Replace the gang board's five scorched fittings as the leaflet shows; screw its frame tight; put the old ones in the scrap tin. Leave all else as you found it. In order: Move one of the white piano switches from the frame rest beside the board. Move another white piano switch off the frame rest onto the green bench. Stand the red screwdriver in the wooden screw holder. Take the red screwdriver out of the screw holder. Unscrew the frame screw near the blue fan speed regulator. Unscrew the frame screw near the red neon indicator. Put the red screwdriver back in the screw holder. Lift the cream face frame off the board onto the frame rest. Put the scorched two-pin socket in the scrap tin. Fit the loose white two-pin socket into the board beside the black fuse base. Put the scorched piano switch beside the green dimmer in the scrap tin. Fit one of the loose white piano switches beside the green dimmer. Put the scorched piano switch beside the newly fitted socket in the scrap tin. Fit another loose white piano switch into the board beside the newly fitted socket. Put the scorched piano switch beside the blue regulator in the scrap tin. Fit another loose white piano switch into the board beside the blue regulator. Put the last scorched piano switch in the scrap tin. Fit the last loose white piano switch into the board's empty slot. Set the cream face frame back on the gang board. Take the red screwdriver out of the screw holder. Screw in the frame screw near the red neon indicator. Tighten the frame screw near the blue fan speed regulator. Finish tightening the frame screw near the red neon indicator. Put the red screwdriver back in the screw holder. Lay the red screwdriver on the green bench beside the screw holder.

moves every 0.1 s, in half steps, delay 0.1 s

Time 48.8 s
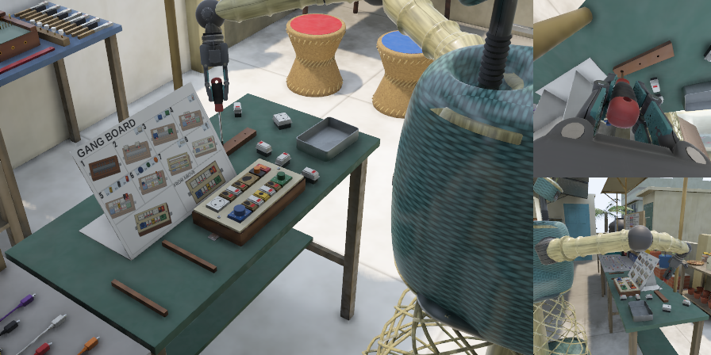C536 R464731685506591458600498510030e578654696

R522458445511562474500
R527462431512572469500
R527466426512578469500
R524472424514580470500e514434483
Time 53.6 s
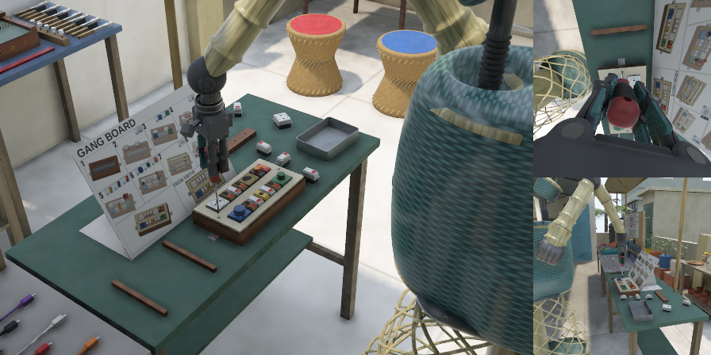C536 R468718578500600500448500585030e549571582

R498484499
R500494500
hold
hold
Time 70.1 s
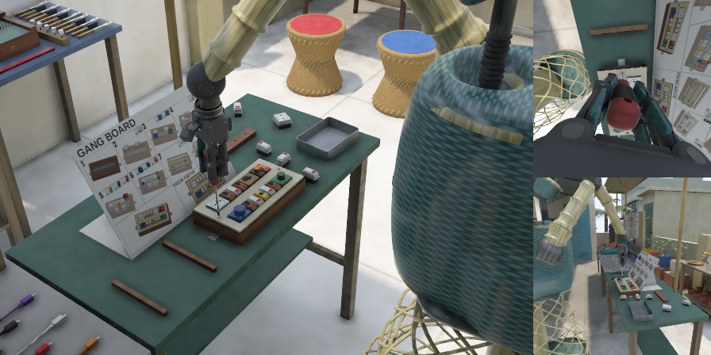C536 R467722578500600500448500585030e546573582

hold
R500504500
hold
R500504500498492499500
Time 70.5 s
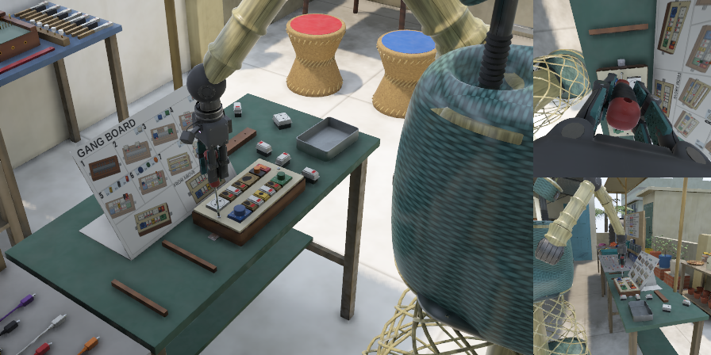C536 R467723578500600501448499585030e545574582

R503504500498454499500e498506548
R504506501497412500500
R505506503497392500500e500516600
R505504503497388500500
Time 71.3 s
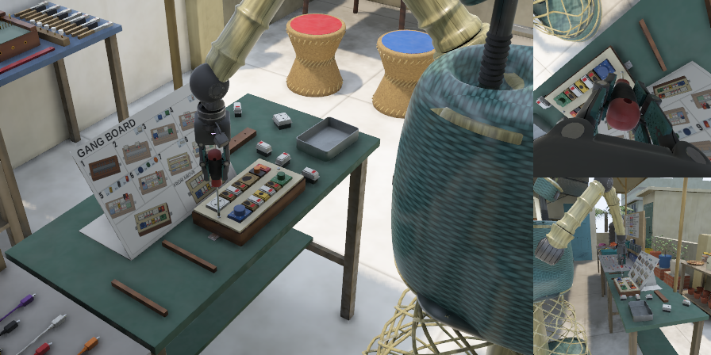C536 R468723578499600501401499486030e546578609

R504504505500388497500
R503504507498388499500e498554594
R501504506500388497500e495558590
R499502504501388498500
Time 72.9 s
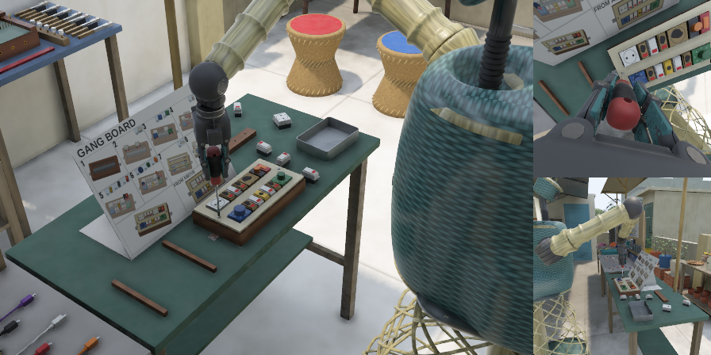C536 R468724579500600500595500532030e543620661

R504500498501394498500e497542522
R504500498501394498500
R504502501501394496500e497532515
R504500501501394496500e497536515
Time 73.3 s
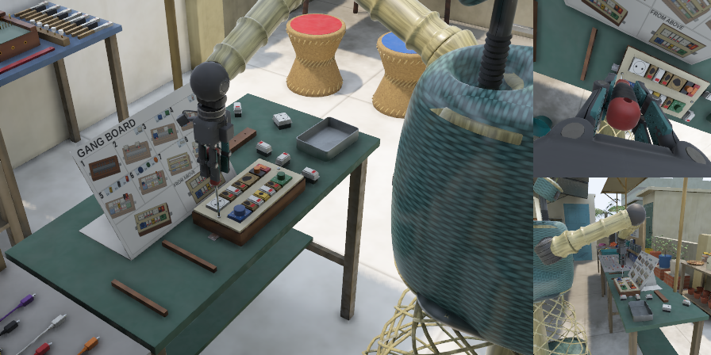C536 R468724578498600500543501590030e543628666

R503500502502394497500
R503500502501394498500e496528509
R502496501503416500500
R502488501503456500500
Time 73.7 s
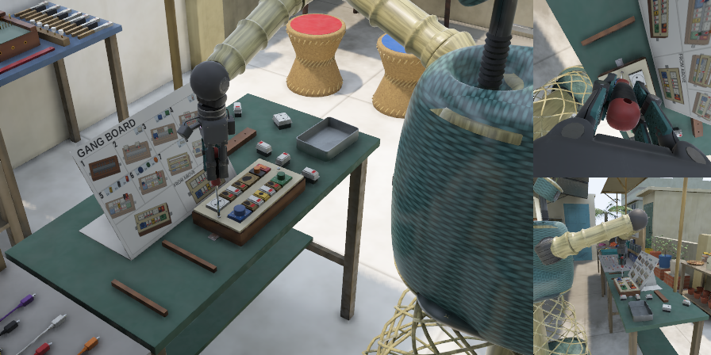C536 R469724578499600499465501594030e543635669

R500482500501508498500e501494498
R500488497501560498500e500482493
R498496499500594500500e501474488
R498498499500606500500
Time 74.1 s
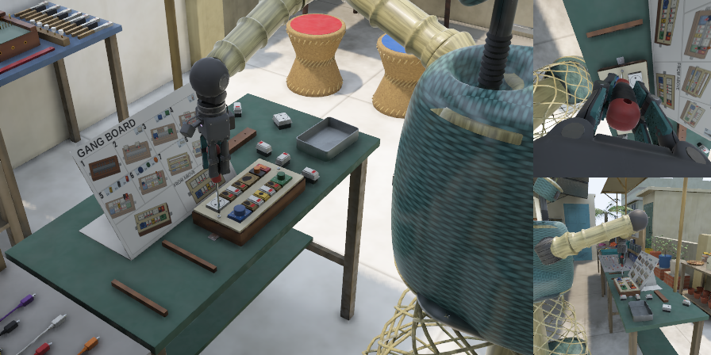C536 R469721579500600500467500594030e543634669

R498500499500606500500e502468484
R498498499500606500500
R498500499500606500500e502468484
R499498502500604500500
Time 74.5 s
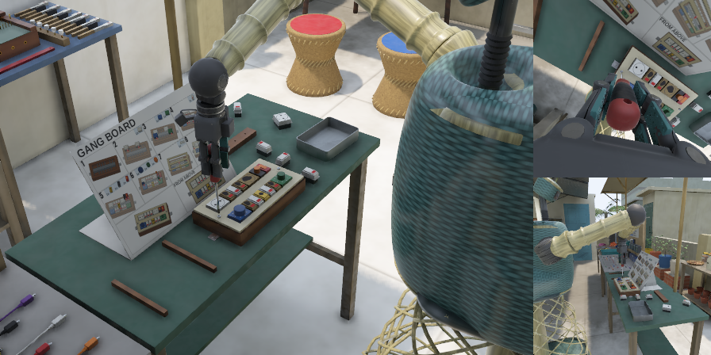C536 R469721578500600500544500590030e544627665

R500500500500604500500e504464481
R500498500500606500500e503462478
R500498500502606501500e503460475
R498498499500606500500
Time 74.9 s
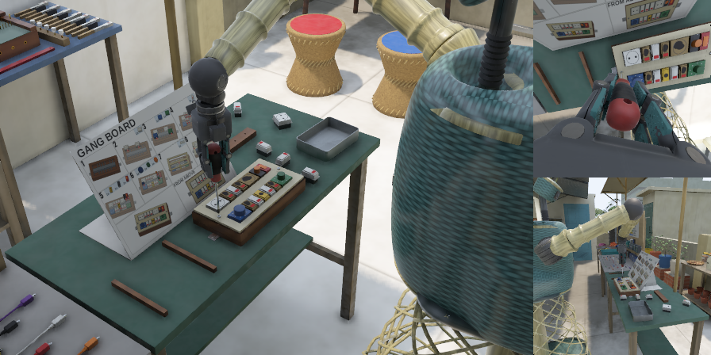C536 R468721579500600500595500532030e544619661

R499500502500606500500e502458470
R499500502500608500500
R502500501500610500500e505454462
R501498498500610500500
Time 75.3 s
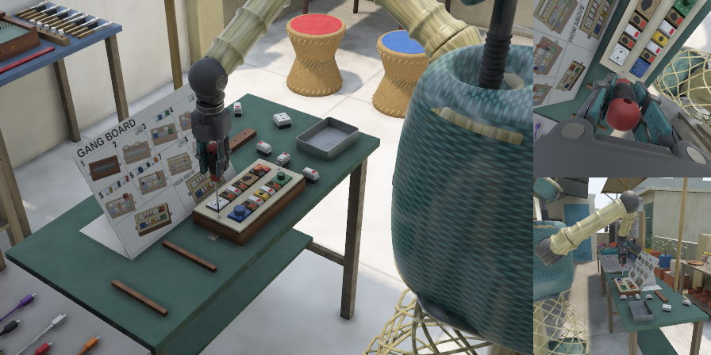C536 R468722579500600500588500453030e545609654

R501498498500610500500e503450453
R500498500500612500500
R502500501501612498500e502450445
R501498498501610498500
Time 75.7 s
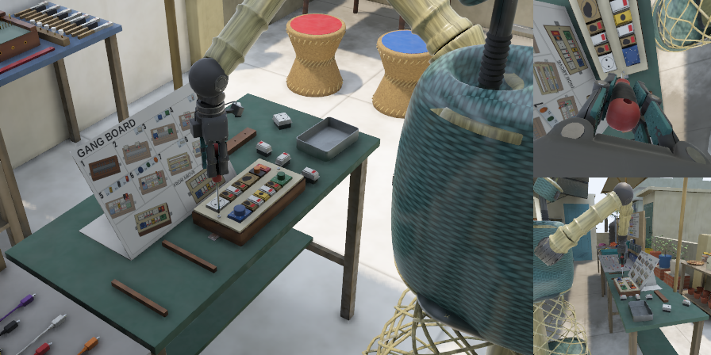C536 R468721579500600500525500403030e546598644

R501498498500610500500e504450435
R501498498502610501500
R501498498500610500500e504452422
R501498498500612500500e502458421
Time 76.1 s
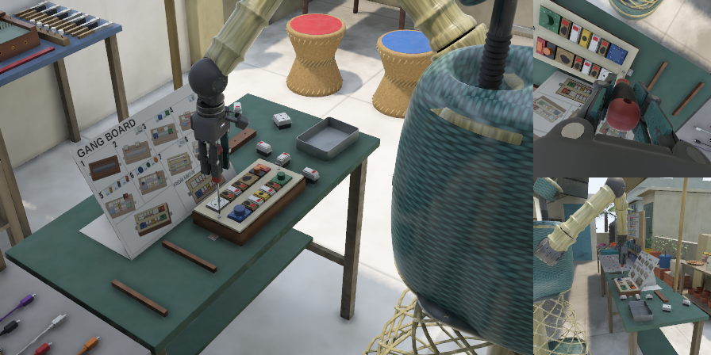C536 R468721579500600500445500417030e546587629

R501500498501612498500
R501500498501610498500e502464411
R500500497502610501500
R500500497502610501500e501472408
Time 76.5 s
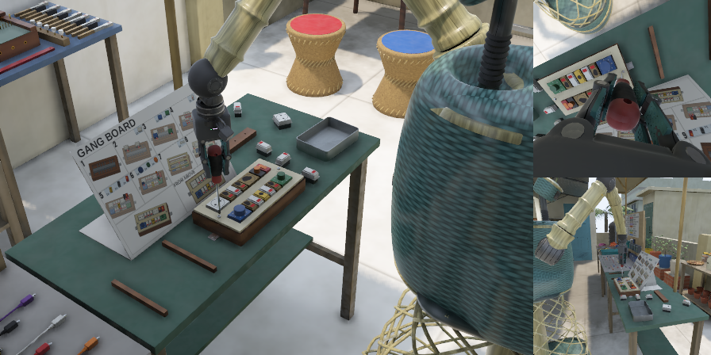C536 R468721579501600500401501486030e547578611

R501498498500610500500
R500500500501610498500e500484410
R498500499501608498500
R498498499502572501500
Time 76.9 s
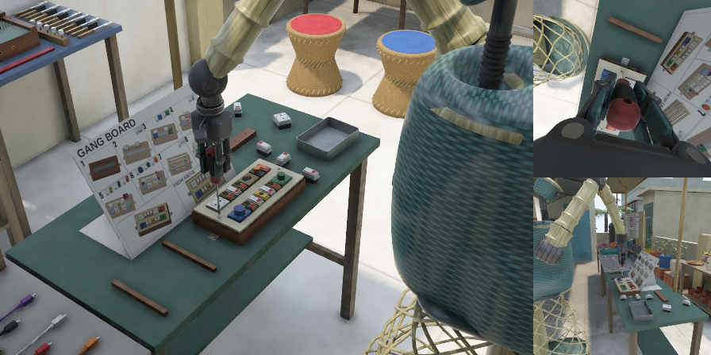C536 R468721579500600500423500564030e547573591

R501498498502528501500
R502500501500506500500
hold
hold
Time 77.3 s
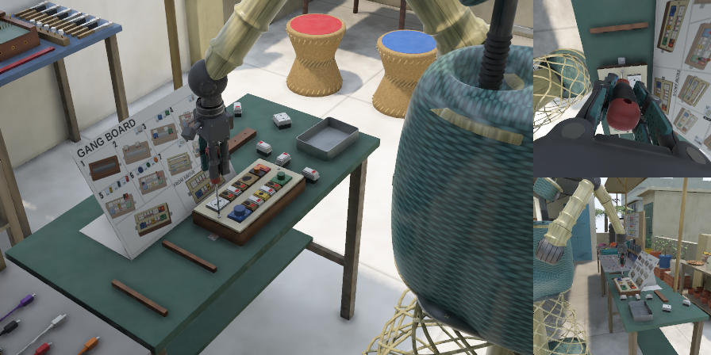C536 R468721579500600500448500586030e547572582

R500500497
R500502497
R501508498
R500514500
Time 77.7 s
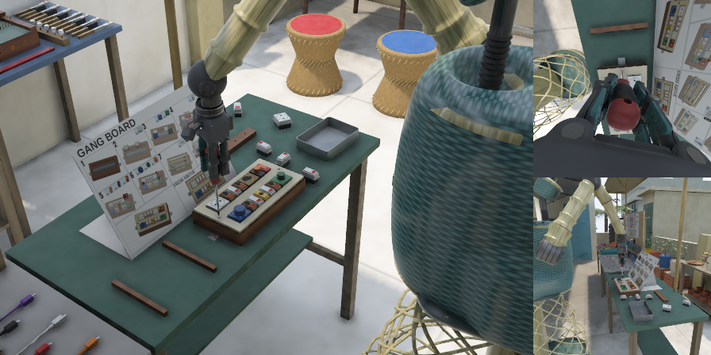C536 R468722578500600500448500585030e547573582

R500512500e493506510
Re496504509
hold
hold
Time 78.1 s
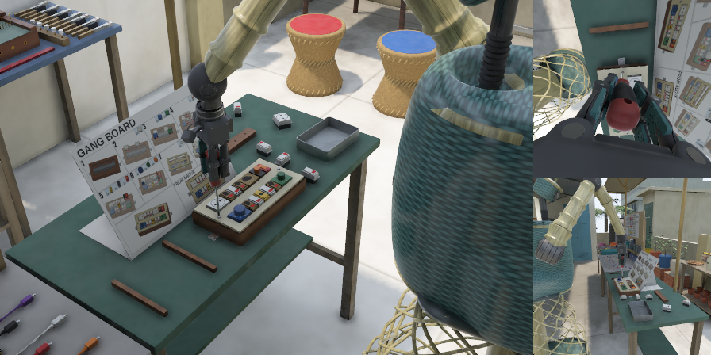C536 R468723578500600500448500585030e546573583

R500506500500454500500
R502506501500406500500e496510575
R502506504498388499500
R502506504496388499500e497522605
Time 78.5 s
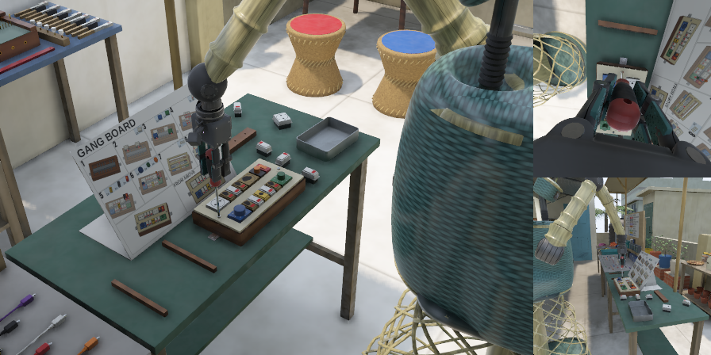C536 R468723578500600501423499563030e546574589

R500506503498388499500e497530608
R500506500498388499500
R500506500497388498500
R502506501497388498500e494546599
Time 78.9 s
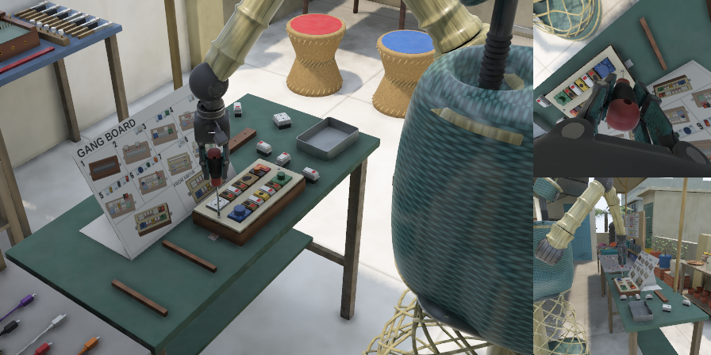C536 R468723579499600501401499486030e546579610

R503504502498386499500e495550597
R502504501500386497500
R500504503500388497500e492556585
R500504503501388498500e494560581
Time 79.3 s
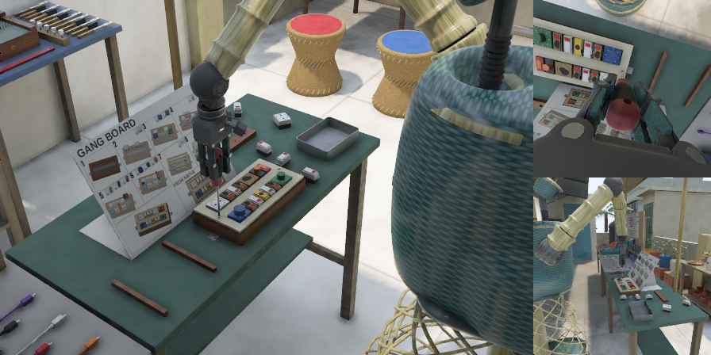C536 R468723579499600500445499417030e546588629

R502504504501388498500
R500504503501388498500e495558563
R500504503501386498500
R499502504501386498500e493556551
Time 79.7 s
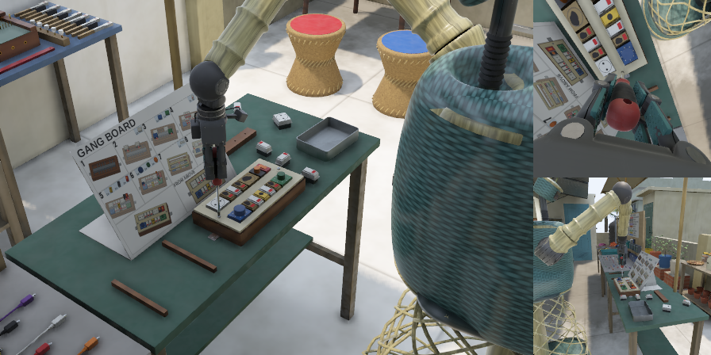C536 R468723579499600500524500403030e545600645

R498502503501388498500
R499502502502388501500e494552540
R500502500502390501500
R500502500502392501500e497546532
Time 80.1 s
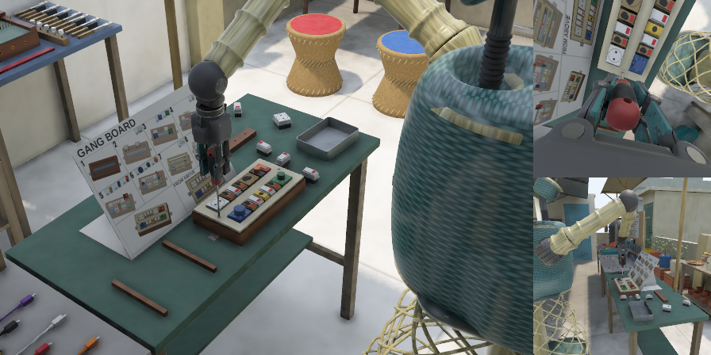C536 R468723579500600499589500454030e544611655

R500502500500394500500
R500502500500394500500e496544529
R500502500500394500500
R501502498500394500500e497542522
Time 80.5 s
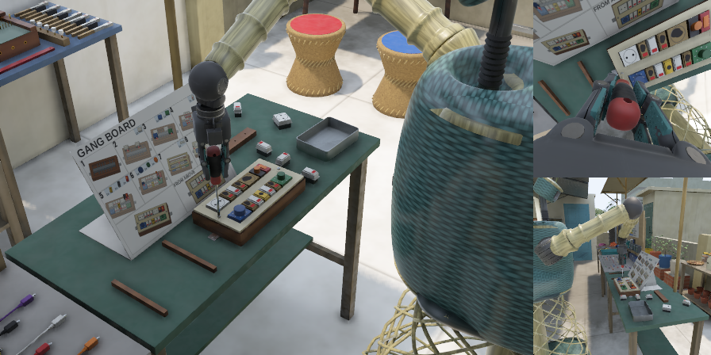C536 R468723579500600500595500532030e543620661

R503502500501394498500
R503502500501394498500e496538519
R504502501500394497500
R503500502501394496500e497534515
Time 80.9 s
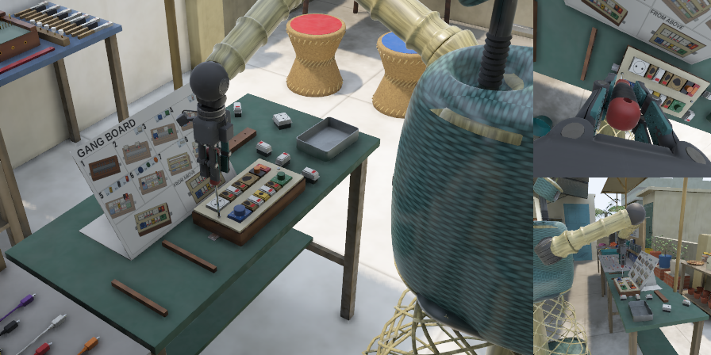C536 R468723578499600500543501590030e543628665

R504500501502394497500e495534511
R504500501504394498500
R503496502503414500500e499522509
R502488501501456498500
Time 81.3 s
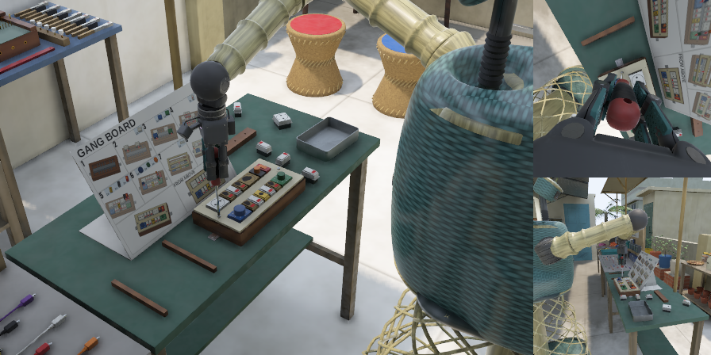C536 R469723578499600499466500594030e543634669

R499484502501508498500
R498488499501562498500e501474488
R500496497500594500500e501474488
R498498499500604500500
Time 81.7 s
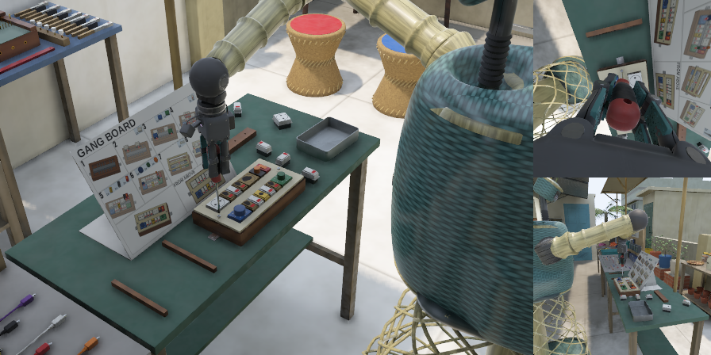C536 R469721579500600500467500594030e543634668

R498500499500606500500e502466484
R498498499500606500500
R498500499500604500500e503466482
R499498502502604501500e503466482
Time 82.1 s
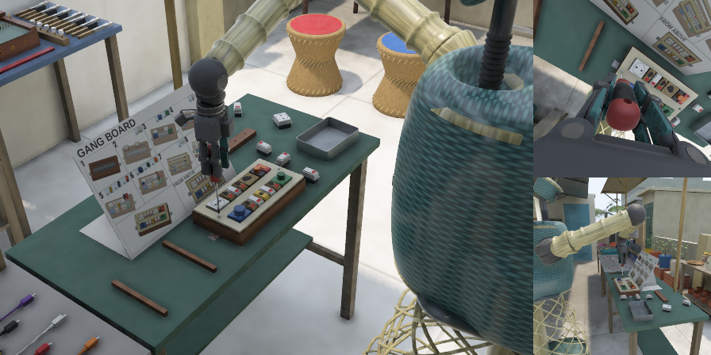C536 R469721578500600500544500590030e544626665

R500500500500606500500
R500498500500606500500e503462478
R500498500500606500500
R500498500500606500500e504460473
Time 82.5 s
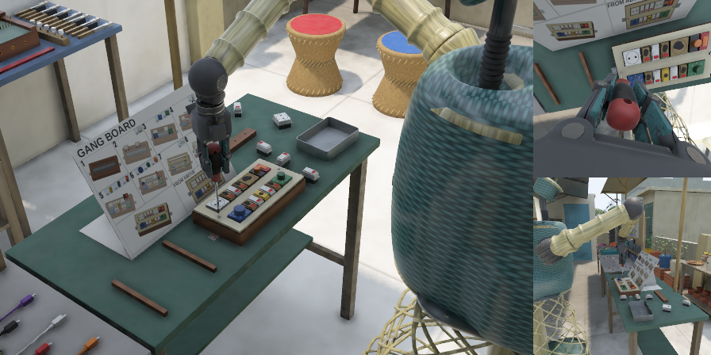C536 R468721579500600500595500532030e544619661

R499498502500606500500
R500500500500608500500e501456467
R500498500500610500500
R500498500500610500500e503452458
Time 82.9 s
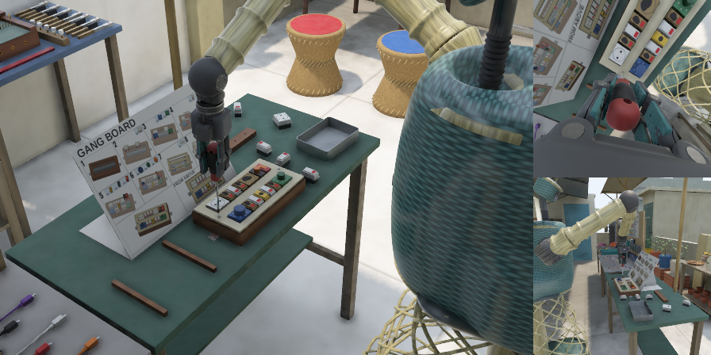C536 R468721579500600500588500453030e545609654

R500500500501610498500
R501500498501612498500e504450446
R501498498502612501500
R503498500502610501500e504448439
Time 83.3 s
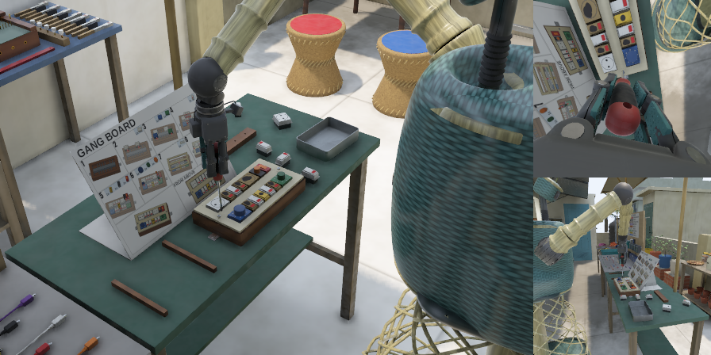C536 R468721579500600500524500403029e546598644

R503498500500610500500
R501500498500610500500e504452429
R500500497500610500500
R501498498501612498500e503456416
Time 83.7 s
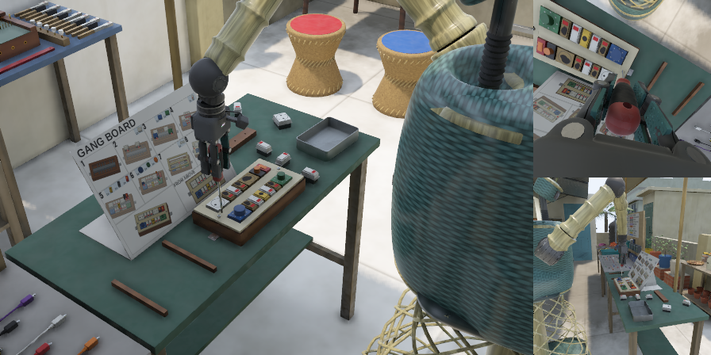C536 R468721579500600500445500417029e547587629

R501498498501612498500
R501500498500610500500e502464411
R500500497502610501500e501470412
R500498497502610501500
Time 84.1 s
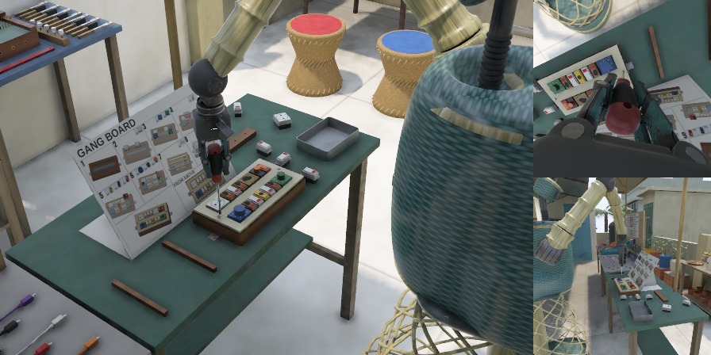C536 R468721579500600500401500486029e547578610

R498498499500610500500
R500500500501610498500e500486410
R498500499501608498500
R498500499502574501500
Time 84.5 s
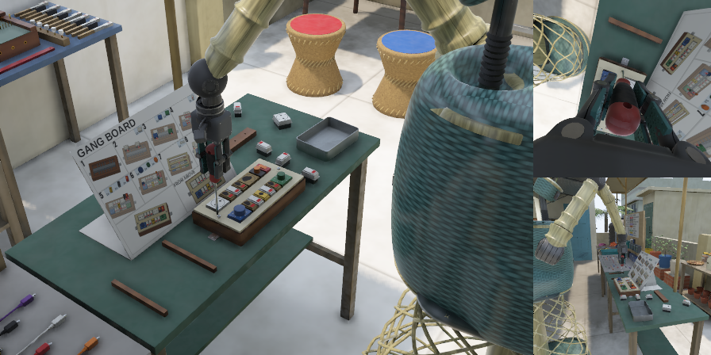C536 R468721579500600500423500564029e547573591

hold
R503500500500504500500
hold
hold
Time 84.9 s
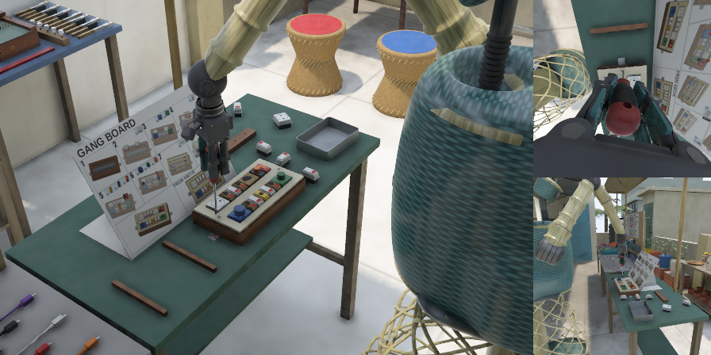C536 R468721578500600500448500585029e547573582

R506504502500500500500
R511510505
R508514506
R502516504
